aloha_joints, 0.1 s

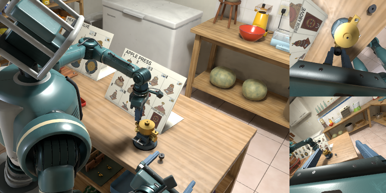R joints -11 28 62 138 -78 82 -8, 327 -343 357, 81 56 -18, 50 -82 -28, 110. L joints 82 42 -92 102 83 -84 -162, 456 170 127, 0 0 -100, -68 -73 0, 23. Torso joints 408. Base. Camera 3 -795 949, 37 75 -55, 92 -39 8
[1.427, 0.727, -1.599, 1.775, 1.443, -1.471, -2.835, 0.21, -0.186, 0.496, 1.088, 2.412, -1.360, 1.430, -0.135, 1.00, 0.408, 0.000, 0.000, 0.000]

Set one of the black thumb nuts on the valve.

[1.420, 0.728, -1.589, 1.774, 1.439, -1.477, -2.680, 0.31, -0.185, 0.496, 1.089, 2.412, -1.359, 1.431, -0.134, 1.00, 0.408, 0.000, 0.000, 0.000]
